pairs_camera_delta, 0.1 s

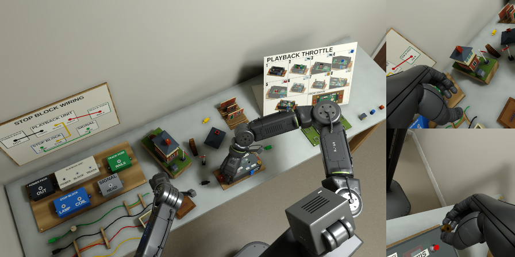R 152 188 1417, -1 49 87, -46 77 -44, 9, tips 12 29 104, 20 50 105, 6 50 104, -8 34 50, -18 33 46. L -97 205 1228, -2 48 88, 35 82 -45, 24, tips 13 -21 104, 20 -57 105, 5 -58 105, -8 -34 55, -18 -33 50. Base. Camera 2256, 2 -49 -87

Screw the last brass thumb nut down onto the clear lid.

R: position x=-1 y=+1 z=+0 rotation rx=+0.0 ry=+13.1 rz=+23.7 grip=-9 thumb thumb_x=+2 thumb_y=+12 thumb_z=-4 index index_x=+0 index_y=-4 index_z=-1 middle middle_x=+0 middle_y=-2 middle_z=-1 ring ring_x=+0 ring_y=+0 ring_z=-1 little little_x=+0 little_y=+1 little_z=-1 | L: position x=+1 y=+0 z=-1 grip=+1 thumb thumb_x=+0 thumb_y=+0 thumb_z=+0 middle middle_x=+0 middle_y=+0 middle_z=+0 ring ring_x=+0 ring_y=+0 ring_z=-1 little little_x=+0 little_y=+0 little_z=+0 | base forward=+0 left=+0 turn_left=+0.0
